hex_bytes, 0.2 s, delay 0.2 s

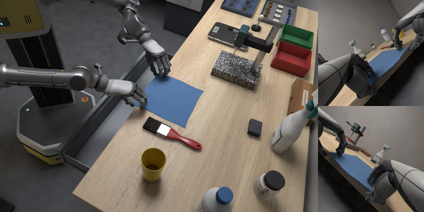R -23 710 584, 46 89 -3, 88 -46 -14, 32, tips 15 27 134, 25 74 135, 6 75 135, -11 75 131. L 61 711 757, 27 89 -38, -60 46 66, 31, tips 15 -27 134, 25 -74 135, 6 -75 135, -11 -75 131. Camera 1618, 7 78 63, 100 -9 0

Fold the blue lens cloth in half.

804807825800800800B07800800800800800800800800800800800800806800822800800800B1D800800800800800800800800800800800800
